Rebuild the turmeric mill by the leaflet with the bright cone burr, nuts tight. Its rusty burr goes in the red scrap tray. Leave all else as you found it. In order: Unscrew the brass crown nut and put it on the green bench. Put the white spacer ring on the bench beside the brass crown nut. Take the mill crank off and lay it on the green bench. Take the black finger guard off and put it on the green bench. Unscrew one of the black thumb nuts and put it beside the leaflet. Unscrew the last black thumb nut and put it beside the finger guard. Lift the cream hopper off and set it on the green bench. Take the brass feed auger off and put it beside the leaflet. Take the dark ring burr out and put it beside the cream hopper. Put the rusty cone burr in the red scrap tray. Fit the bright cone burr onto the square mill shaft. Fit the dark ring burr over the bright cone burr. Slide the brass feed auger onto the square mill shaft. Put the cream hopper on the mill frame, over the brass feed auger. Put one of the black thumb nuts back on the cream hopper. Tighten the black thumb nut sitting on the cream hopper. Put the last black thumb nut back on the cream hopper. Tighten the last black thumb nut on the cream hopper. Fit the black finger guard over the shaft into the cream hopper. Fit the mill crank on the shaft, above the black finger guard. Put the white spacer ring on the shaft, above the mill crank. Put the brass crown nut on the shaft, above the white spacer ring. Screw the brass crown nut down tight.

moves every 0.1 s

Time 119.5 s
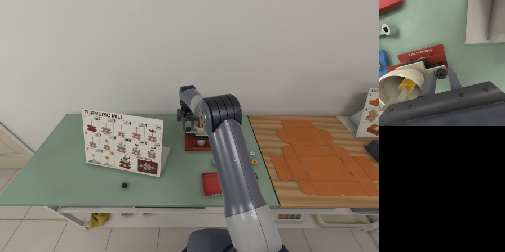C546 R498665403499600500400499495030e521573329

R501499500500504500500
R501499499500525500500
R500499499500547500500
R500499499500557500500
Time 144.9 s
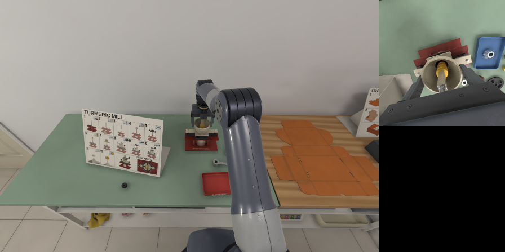C546 R517658402500600500600500501088e530566326

hold
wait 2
R501497498
R501494498
R501480499
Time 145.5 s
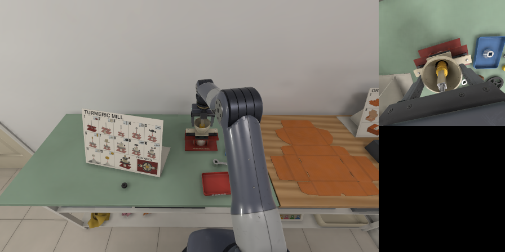C546 R517657402500600500600500501087e530565326

R501466499
R501456499
R501450500
R501449500
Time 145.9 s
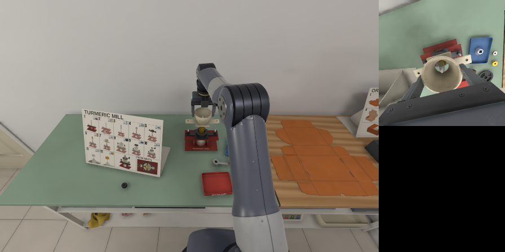C546 R517637402500600500600500501087e531560322

R500452498
R496460490501499500500
R491474480500498500500
R484494467500495500500
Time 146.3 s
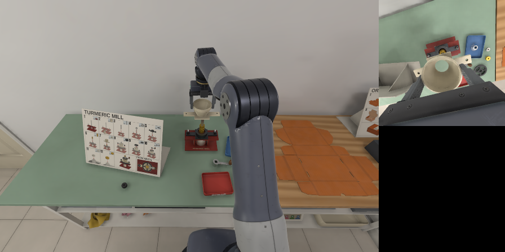C546 R514623396500600500600500504087e531554316

R478512457500493500500
R477524454500493500500
R479532457500493500500
R481539463500493500500
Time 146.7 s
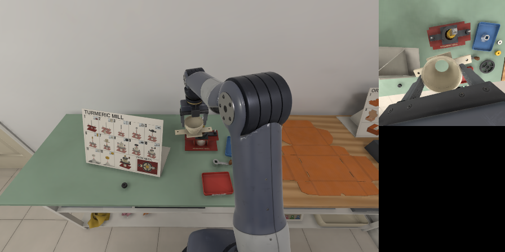C546 R504636378500600501599500515087e528545304

R483543466499492500500
R486547471499492500500
R488551475500492500500
R491554480500492500500
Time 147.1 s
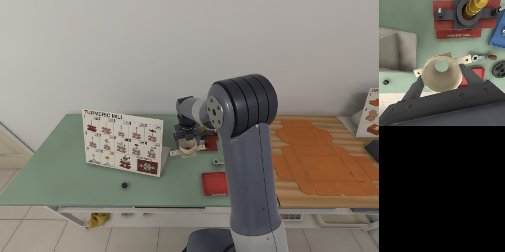C546 R498658366500600500596500527087e523546304

R494554485500493500500
R497552490500495500500
R498546494500496500500
R500533497
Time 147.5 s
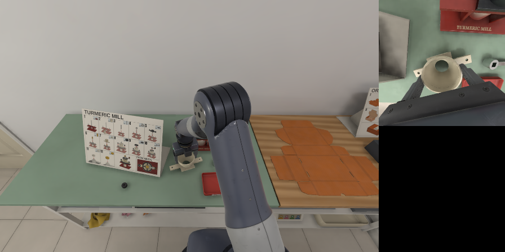C546 R497681362501600500594499534087e517555313

R501522498
R501511499
R501503499
R501502499
hold
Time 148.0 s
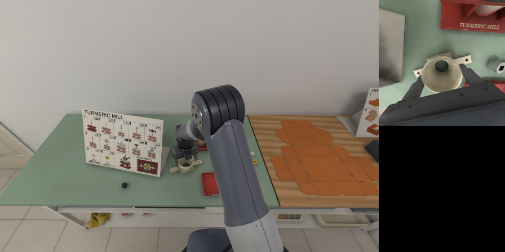C546 R496685362500600500594500534087e516559317

hold
R501502499500500500512
hold
hold
hold
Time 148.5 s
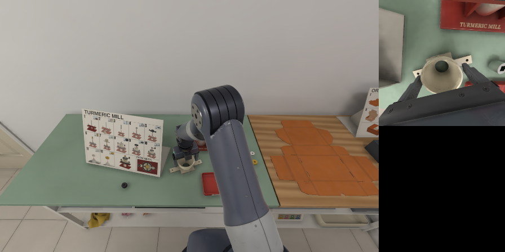C546 R497686362500600500594500534099e516559317

R501499499
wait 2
R501498499
R501495499
R501485499
R501473501
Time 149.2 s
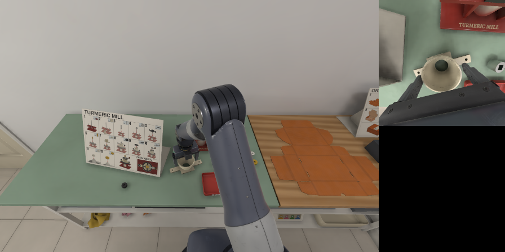C546 R497683362500600500594500534099e517557315

R505462508500503500500
R510456516500506500460
R514456524500508500460
R517458530500509500460
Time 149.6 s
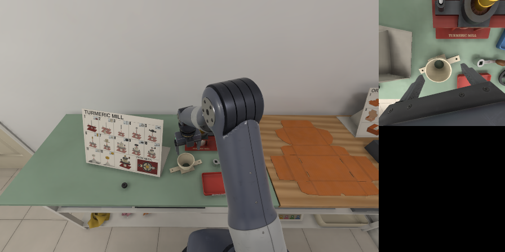C546 R500665369500600500596500526089e522551310

R520462534500509500460
R521464537500510500468
R522466538500510500500
R522468538500509500500
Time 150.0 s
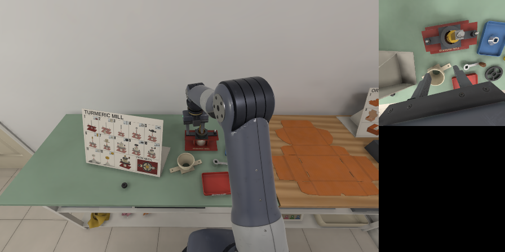C546 R508649385500600500599500512053e527552313

R522470538500509501500
R520475535500508501500
R515484526501505500500
R510493516
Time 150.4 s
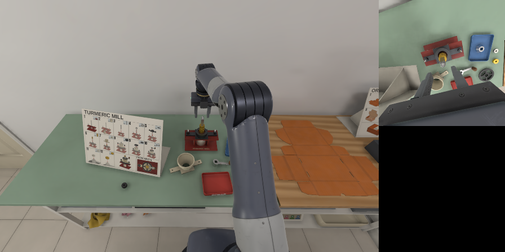C546 R516639400499600500600501501048e531558320

R505498507
R502499501
hold
hold
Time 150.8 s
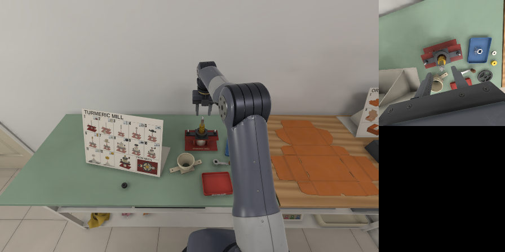C546 R517638402499600500600501501048e531559321

hold
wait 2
R501506498500501500500
R500514498
R500525498
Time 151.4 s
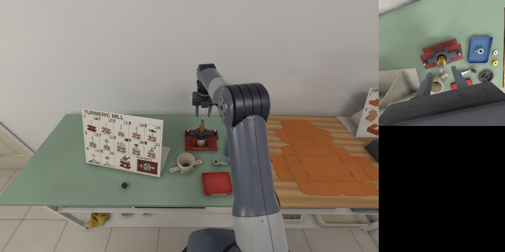C546 R517641402499600500600501500048e531560322

R500533499
R501537499
R501532499
R501524498
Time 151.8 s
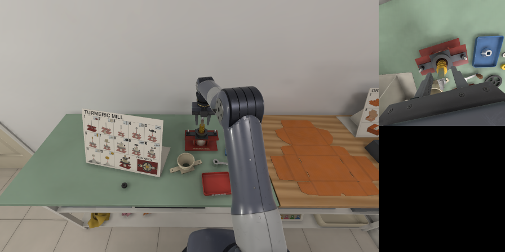C546 R517656402499600500600501500048e530565326

R500514499
R500506499
hold
hold
R501499499500500500464
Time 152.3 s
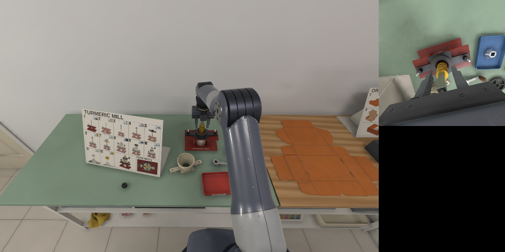C546 R517660402499600500600501500048e530566327

hold
hold
hold
hold
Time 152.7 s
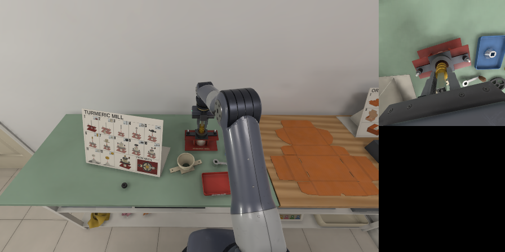C546 R517661402500600500600500500027e530566327

hold
hold
hold
R501495498
R501490499
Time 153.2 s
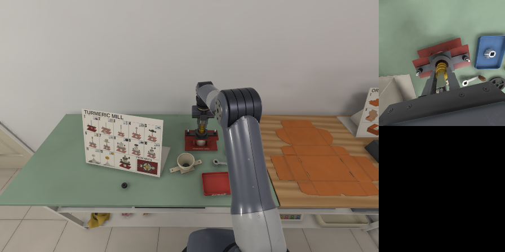C546 R517659402499600500600501500026e530566326

R501476499
R501462499
R501452499
R501451499
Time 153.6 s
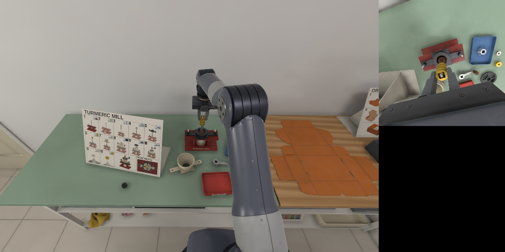C546 R517643402499600500600501500026e531561323

R501453500
R500461498
R492475492
R481489483
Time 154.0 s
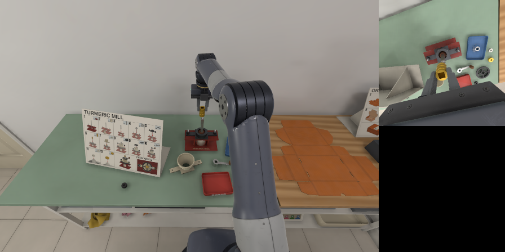C546 R515629400499600500600501500026e531557319

R468501474
R459508467
R456512464
R457514464
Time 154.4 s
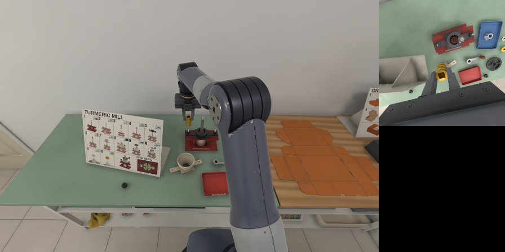C546 R497633386500600500600500500026e524551311

R457516464
R457518464
R458519464
R458521464
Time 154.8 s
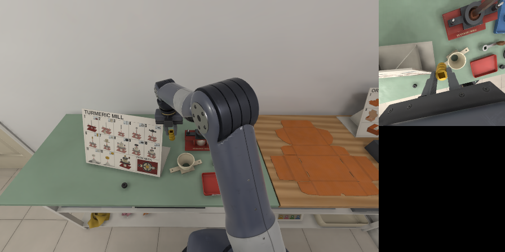C546 R478642370500600500600500500026e516548304

R458522465
R458523465
R460525466
R461527467
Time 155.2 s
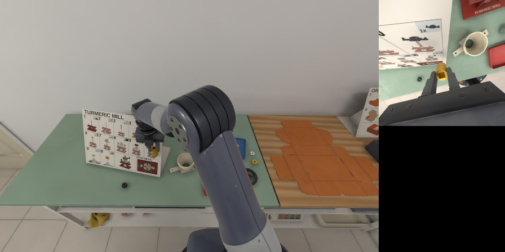C546 R462652357500600500600500500026e506550300

R462529468500500500500
R463532469
R465536471
R470539475
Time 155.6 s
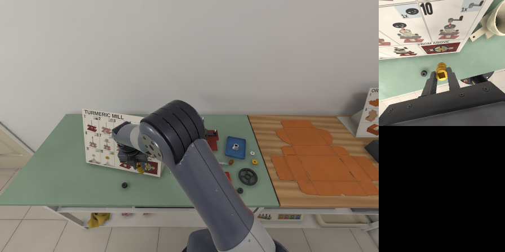C546 R443669342501600500600499500026e494557299

R478542481
R486542487
R495532494
R500522498
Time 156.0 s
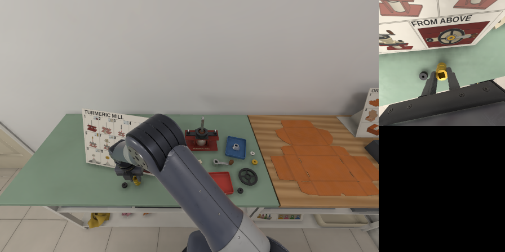C546 R438686338501600500600499500026e485567300

R501510500
R501504500
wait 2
R501502500
R501502500500500500511
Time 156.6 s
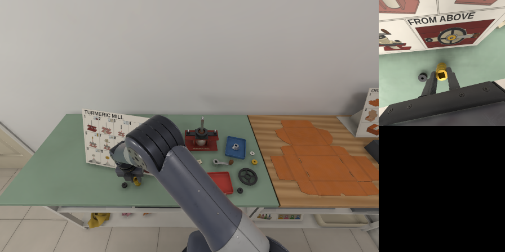C546 R438687338500600500600500500026e484568301

hold
hold
hold
hold
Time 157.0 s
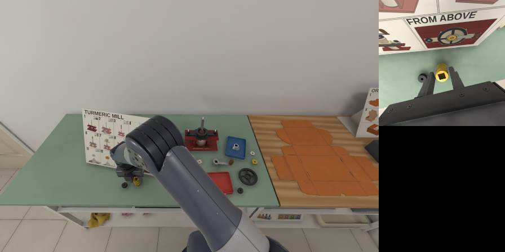C546 R438688338500600500600500500037e484569301

hold
hold
R501489499
R501476500500501500500
R506461502498507500500
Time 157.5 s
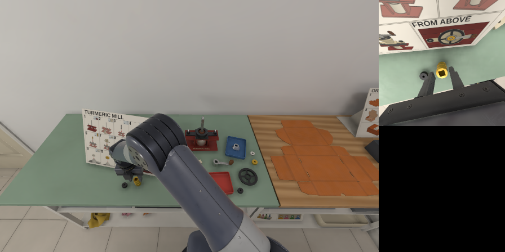C546 R438683338500600500600500499037e485566300

R513451505496513500500
R524448510494517501500
R532452515493518501500
R538458519493519502500
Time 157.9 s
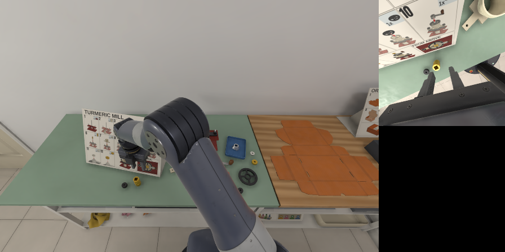C546 R447661342498600492597500476037e497554299

R542464521493519502500
R545468524493519503500
R547472525494519503500
R547476525495519503500
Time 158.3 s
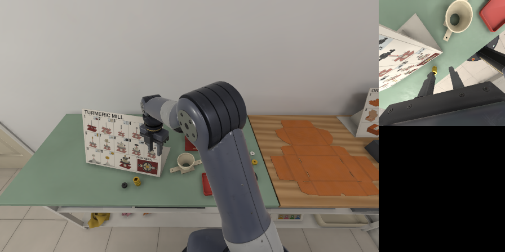C546 R466647353490598484586500449037e512548301

R548478527494519504500
R550480529494519504500
R550484528495519504500
R550486529496519505500
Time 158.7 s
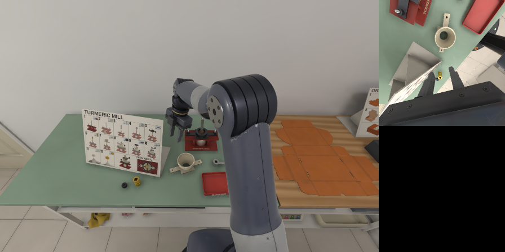C546 R487639365478596480567500426037e525546305

R551489530496519505500
R550492531497519505500
R549496532497519506540
R550500534497519507540
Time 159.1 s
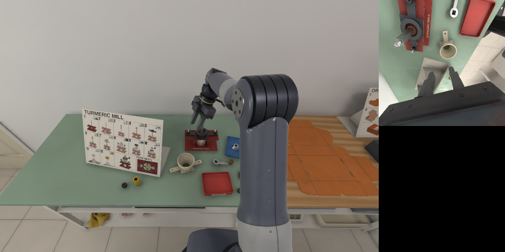C546 R509635380464592483542500409040e537550312

R548505534498519506540
R544513535499519506537
R537522534499519507500
R521533528500517506500
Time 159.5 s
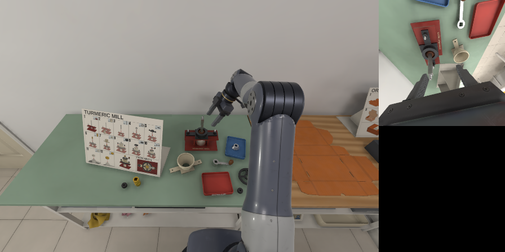C546 R527641396451587492515499401076e549559322

R506540521500515505500
R494534511500510503500
R491523503
R494510500
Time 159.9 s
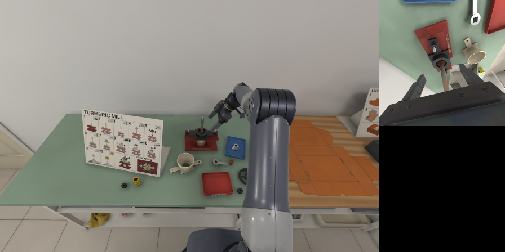C546 R527655402446584499500499400086e551567328

R498503499501500500500
hold
hold
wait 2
R500499499
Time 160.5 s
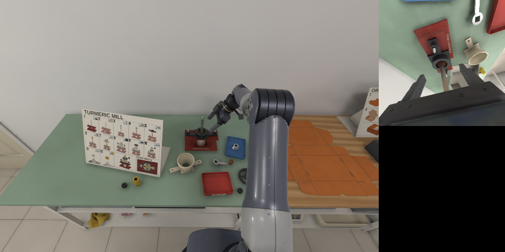C546 R527656402446584500500500400086e550567328

R499499499
hold
hold
hold
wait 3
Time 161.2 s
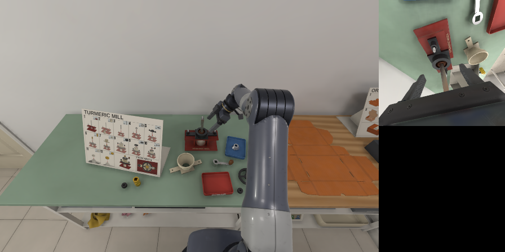C546 R526656402446584500500500400086e550567328

R496507500
R490516501
R482527501
R478534500
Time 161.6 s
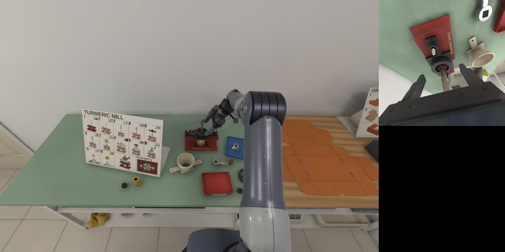C546 R521665403447584500500500400086e548571331

R481529499
R488518499
R495507498
hold
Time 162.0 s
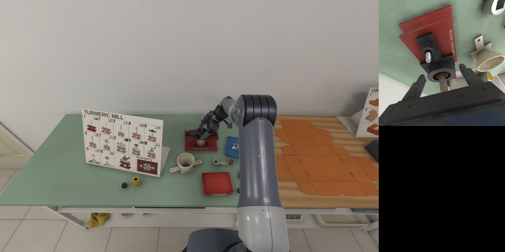C546 R516672402447584500500500400086e545575333

R501499499
R501499499500500500463
hold
hold
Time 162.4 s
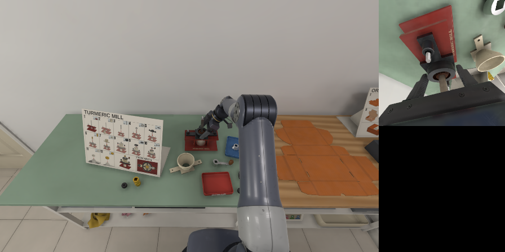C546 R516672402447585500500500400072e545575333

hold
hold
hold
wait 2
R500489499
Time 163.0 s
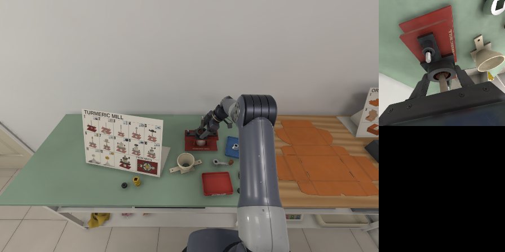C546 R516672402447585500500500400064e545575333

R501477499
R501460500
R502449500
R502445500
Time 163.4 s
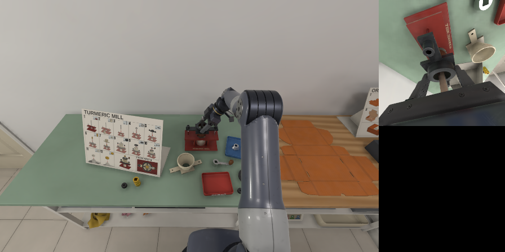C546 R516658402447585500500500400064e545568329

R501447500
R501450500500500501500
R500453498
R496465490
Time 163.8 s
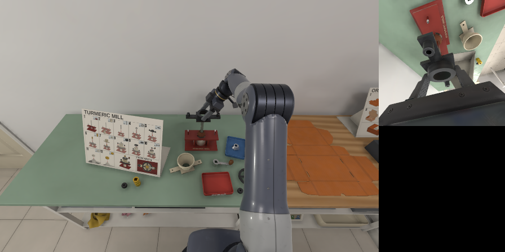C546 R516636402446584500500500400064e545560323

R489479480
R480493467
R474505457500500500500
R472513453
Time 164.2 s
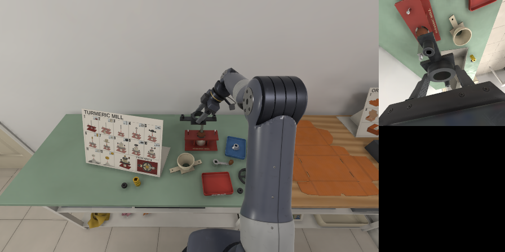C546 R510633392446584500500500400064e541550312

R473517453
R474521454
R475523456
R474525456500500500500
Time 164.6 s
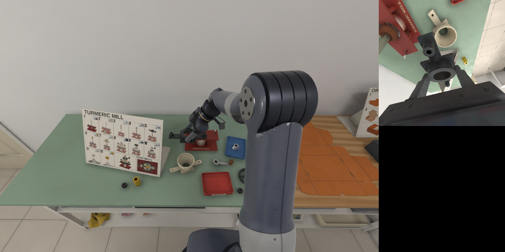C546 R496644370447585500499500400064e536543303

R475527456
R476530457
R477532459
R478534461
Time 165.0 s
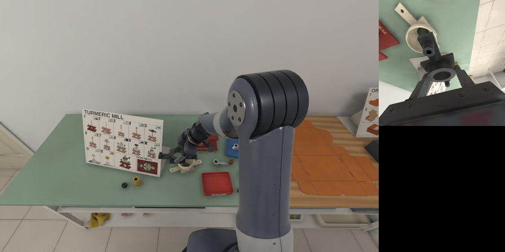C546 R485658351447585501499500400064e530542301

R479537463
R481541467500499500500
R484543471
R489542479500500500500
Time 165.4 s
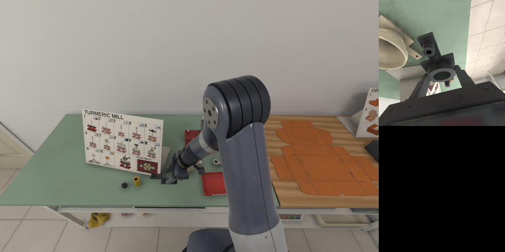C546 R476677337447585501500500400064e520549307

R494539487
R499532493
R501521498
R501510500
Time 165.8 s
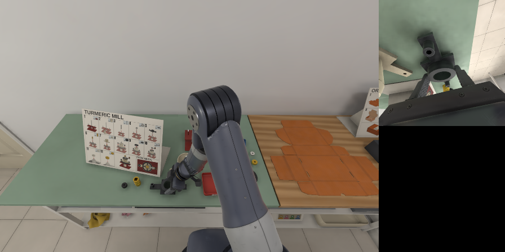C546 R475691334448585501499500400064e514559316

R501503500
hold
hold
R500503499500500500512
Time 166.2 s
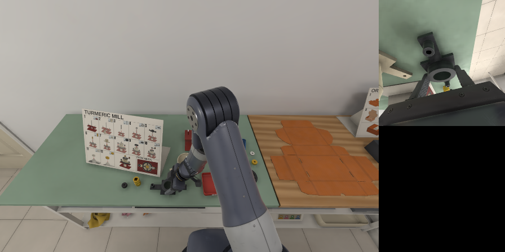C546 R474692334447585500499500400064e513560317

hold
R500501500
hold
hold
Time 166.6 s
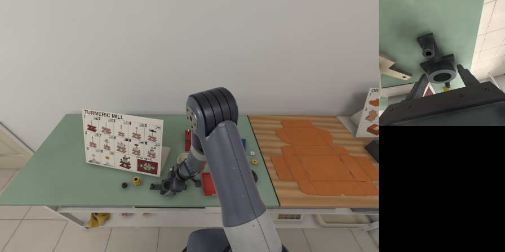C546 R474693334447585500499500400076e513561317

hold
R501498499
R503496499
R509487499
R515477501
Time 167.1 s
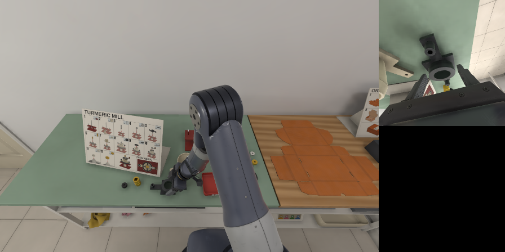C546 R477689334447585500499500400076e515559316

R524466507
R533459515500500500486
R537460524
R538464533
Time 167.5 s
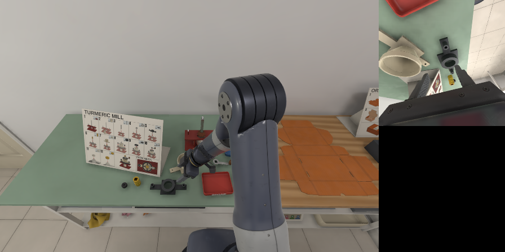C546 R490672342447585501499500400062e528547308

R538469539
R537472543
R536475545
R535478546
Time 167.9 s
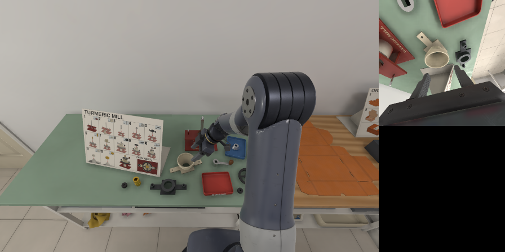C546 R506660362447585500500500400062e539546307

R534481549
R533483550
R532486551500500501500
R530490551
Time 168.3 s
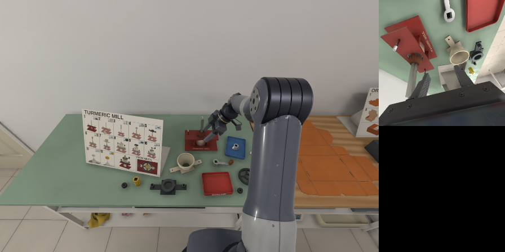C546 R520653384446584499500499400062e546553316

R525497551
R519503548
R507510532
R498513516
